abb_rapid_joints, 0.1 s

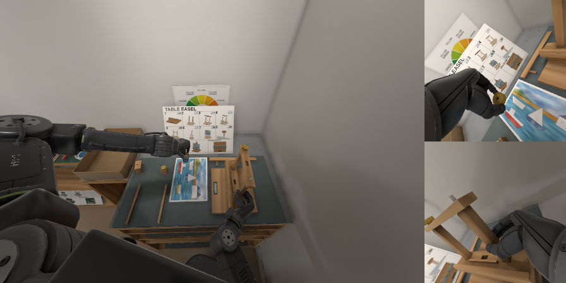R joints -17 0 -44 106 100 64 -13, 406 -21 154, 91 33 -24, 28 -94 -20, 15, tips 12 25 104, 18 52 106, 4 53 106, -10 53 103, -23 48 92. L joints 91 66 -118 123 30 -53 78, 485 257 210, 7 5 -100, -100 7 -6, 12, tips 12 -22 104, 13 -54 105, 5 -38 53, -8 -35 47, -18 -35 43. Torso joints 851. Base. Head 17 46. Camera 129 24 722, 66 20 -72, 29 -96 0
T_ROB_R: MoveAbsJ [-17.0,-0.4,-44.4,106.4,100.4,64.0,-13.5], vmax, fine, tool0;
T_ROB_R: g_MoveTo 14.8;
T_ROB_R: Set_thumb [12.4,24.7,104.2];
T_ROB_R: Set_index [17.8,51.6,105.7];
T_ROB_R: Set_middle [3.6,52.6,105.5];
T_ROB_R: Set_ring [-10.4,52.8,102.7];
T_ROB_R: Set_little [-23.1,48.2,92.1];
T_ROB_L: MoveAbsJ [91.1,66.5,-118.1,123.0,30.2,-53.0,77.6], vmax, fine, tool0;
T_ROB_L: g_MoveTo 11.8;
T_ROB_L: Set_thumb [12.2,-21.5,104.0];
T_ROB_L: Set_index [12.6,-54.1,105.3];
T_ROB_L: Set_middle [5.4,-37.9,52.7];
T_ROB_L: Set_ring [-8.1,-35.2,46.8];
T_ROB_L: Set_little [-18.1,-34.6,43.0];
Set_torso [850.8];
Set_base [0.0,0.0,0.0];
Set_head [16.6,46.2];

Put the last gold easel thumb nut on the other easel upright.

T_ROB_R: MoveAbsJ [-17.0,-0.4,-44.5,106.2,100.4,63.9,-13.3], vmax, fine, tool0;
T_ROB_R: g_MoveTo 0.1;
T_ROB_R: Set_thumb [14.2,45.6,96.2];
T_ROB_R: Set_index [17.0,36.8,100.1];
T_ROB_R: Set_middle [3.1,47.4,103.4];
T_ROB_R: Set_ring [-10.2,49.2,101.7];
T_ROB_R: Set_little [-23.2,48.1,92.2];
T_ROB_L: MoveAbsJ [94.0,56.8,-115.4,128.3,35.1,-64.8,82.4], vmax, fine, tool0;
T_ROB_L: g_MoveTo 0.0;
T_ROB_L: Set_thumb [13.6,-36.2,100.1];
T_ROB_L: Set_index [14.3,-40.1,101.0];
T_ROB_L: Set_ring [-8.2,-34.5,47.3];
T_ROB_L: Set_little [-17.6,-33.8,43.7];
Set_torso [851.7];
Set_base [-0.1,0.0,0.0];
